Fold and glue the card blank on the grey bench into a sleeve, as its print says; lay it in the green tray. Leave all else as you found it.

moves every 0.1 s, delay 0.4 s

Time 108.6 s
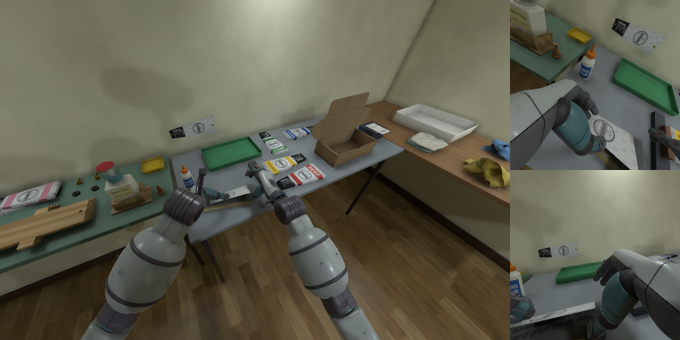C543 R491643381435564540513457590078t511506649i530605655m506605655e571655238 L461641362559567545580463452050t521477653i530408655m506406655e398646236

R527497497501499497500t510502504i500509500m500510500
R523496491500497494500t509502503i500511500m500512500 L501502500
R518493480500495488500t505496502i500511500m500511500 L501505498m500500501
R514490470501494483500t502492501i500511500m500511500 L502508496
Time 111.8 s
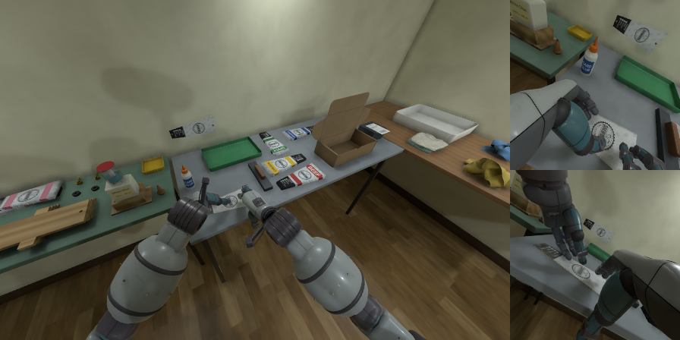C543 R492653354481590538461457581119t522486652i530628654m506630655e594649237 L462647360558567547580465451048t521477653i530408655m506409654e398647231

R499515501i500502499 Lm495482503
hold
Rm501496501
Ri500498501m501495501
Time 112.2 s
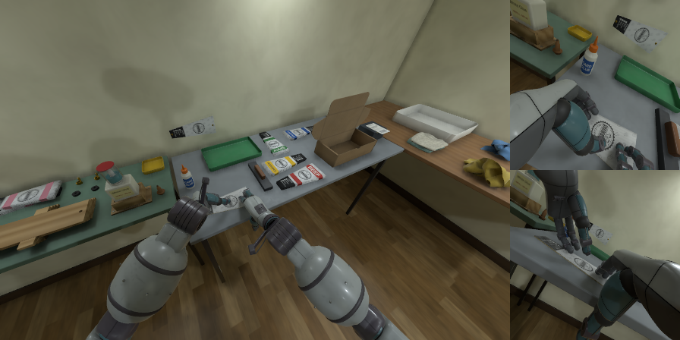C543 R492659355479588543462452579119t522486652i530629654m506632654e595649233 L462647360558567547580465451049t521477653i530408655m506408654e398647232

Rm501494501
hold
Ri500497501m500493502
Ri500496501m500492502
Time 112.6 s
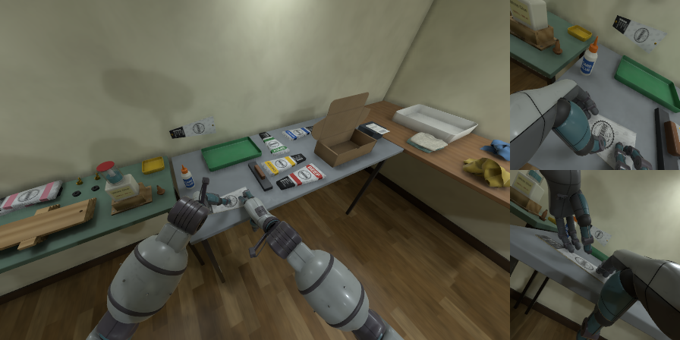C543 R492660355478586545462450578119t522486652i530631653m506634654e594650232 L462647360558567547580465451049t521477653i530408655m506407654e398647232

Rm500491502 Lm495483504
Ri500496501
Rm501491502
hold
Rm501491502
